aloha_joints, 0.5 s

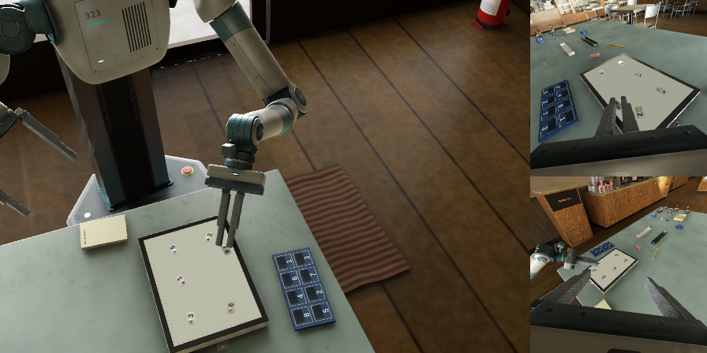R joints 28 58 12 140 -96 88 31, 509 -314 276, 67 47 -58, 44 -87 -21, 128. L joints 35 20 -41 115 -148 68 12, 659 -23 42, 59 -58 -56, -70 -72 0, 13. Torso joints 633. Camera 1358 -358 1116, -57 36 -74, 53 85 0
[0.610, 0.342, -0.723, 2.001, -2.578, 1.192, 0.211, 0.10, 0.488, 1.004, 0.218, 2.436, -1.681, 1.531, 0.537, 1.00, 0.633]

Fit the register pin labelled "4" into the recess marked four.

[0.645, 0.353, -0.711, 1.983, -2.521, 1.192, 0.189, 0.05, 0.488, 1.004, 0.217, 2.436, -1.682, 1.531, 0.537, 1.00, 0.633]
